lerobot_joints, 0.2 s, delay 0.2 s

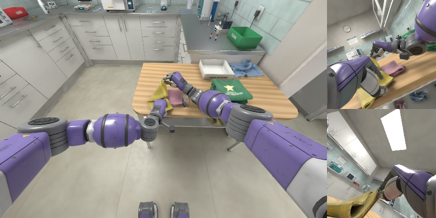R joints 83 15 -86 32 36 51 35, 701 -10 907, 59 70 -41, 26 32 91, 0, tips 15 38 125, 16 53 126, 6 45 63, -10 43 56. L joints 79 30 -95 106 -19 -64 107, 533 -16 834, 47 -27 -84, -87 3 -49, 13, tips 15 -27 125, 15 -67 126, 6 -44 71, -10 -40 66. Torso joints 434. Base. Head 0 52. Camera 161 0 1310, 62 0 -78, 0 -100 0
{"right_j1.pos": 83.3, "right_j2.pos": 14.8, "right_j3.pos": -85.6, "right_j4.pos": 31.7, "right_j5.pos": 36.1, "right_j6.pos": 51.3, "right_j7.pos": 35.1, "right_grip.pos": 0, "right_thumb_x.pos": 15.4, "right_thumb_y.pos": 37.5, "right_thumb_z.pos": 125.2, "right_index_x.pos": 16.3, "right_index_y.pos": 53.0, "right_index_z.pos": 126.0, "right_middle_x.pos": 6.1, "right_middle_y.pos": 44.8, "right_middle_z.pos": 62.8, "right_ring_x.pos": -9.8, "right_ring_y.pos": 43.4, "right_ring_z.pos": 55.6, "left_j1.pos": 78.7, "left_j2.pos": 30.1, "left_j3.pos": -95.3, "left_j4.pos": 105.6, "left_j5.pos": -19.4, "left_j6.pos": -64.2, "left_j7.pos": 107.4, "left_grip.pos": 14, "left_thumb_x.pos": 15.0, "left_thumb_y.pos": -27.2, "left_thumb_z.pos": 124.6, "left_index_x.pos": 15.1, "left_index_y.pos": -66.6, "left_index_z.pos": 125.6, "left_middle_x.pos": 6.4, "left_middle_y.pos": -44.2, "left_middle_z.pos": 71.4, "left_ring_x.pos": -9.8, "left_ring_y.pos": -40.2, "left_ring_z.pos": 65.9, "t1.pos": 434.1, "forward.pos": 0.0, "left.pos": 0.0, "turn_left.pos": 0.0, "pan.pos": -0.1, "tilt.pos": 51.7}

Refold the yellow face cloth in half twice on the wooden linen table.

{"right_j1.pos": 83.3, "right_j2.pos": 14.8, "right_j3.pos": -85.6, "right_j4.pos": 31.7, "right_j5.pos": 36.1, "right_j6.pos": 51.3, "right_j7.pos": 35.1, "right_grip.pos": 0, "right_thumb_x.pos": 15.8, "right_thumb_y.pos": 51.0, "right_thumb_z.pos": 120.6, "right_index_x.pos": 18.3, "right_index_y.pos": 39.3, "right_index_z.pos": 121.1, "right_middle_x.pos": 6.1, "right_middle_y.pos": 44.1, "right_middle_z.pos": 63.3, "right_ring_x.pos": -9.8, "right_ring_y.pos": 42.8, "right_ring_z.pos": 55.6, "left_j1.pos": 80.5, "left_j2.pos": 32.4, "left_j3.pos": -95.8, "left_j4.pos": 111.7, "left_j5.pos": -17.5, "left_j6.pos": -67.7, "left_j7.pos": 106.1, "left_grip.pos": 14, "left_thumb_x.pos": 15.3, "left_thumb_y.pos": -26.9, "left_thumb_z.pos": 124.7, "left_index_x.pos": 15.4, "left_index_y.pos": -66.5, "left_index_z.pos": 125.2, "left_middle_x.pos": 6.5, "left_middle_y.pos": -44.1, "left_middle_z.pos": 74.5, "left_ring_x.pos": -9.8, "left_ring_y.pos": -40.7, "left_ring_z.pos": 65.8, "t1.pos": 434.1, "forward.pos": 0.1, "left.pos": 0.1, "turn_left.pos": 0.0, "pan.pos": -0.1, "tilt.pos": 51.7}
